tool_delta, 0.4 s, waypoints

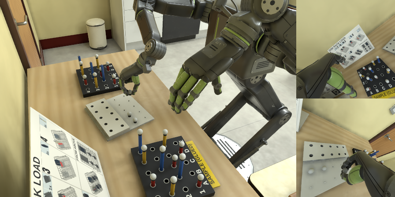R -75 584 797, 1 100 0, -99 1 13, 8, tips 15 34 124, 24 57 125, 7 58 125, -10 41 59, -21 41 53. L 109 318 420, 0 100 0, 93 0 38, 96, tips 15 12 123, 21 -106 124, 4 -106 125, -13 -107 122, -28 -104 102. Base. Camera 678, 0 61 79, 100 0 0

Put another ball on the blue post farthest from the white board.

R441574478500500500492t500505499i500498500m500496499r500501499l501500500 L499500500500500500500 B500500500
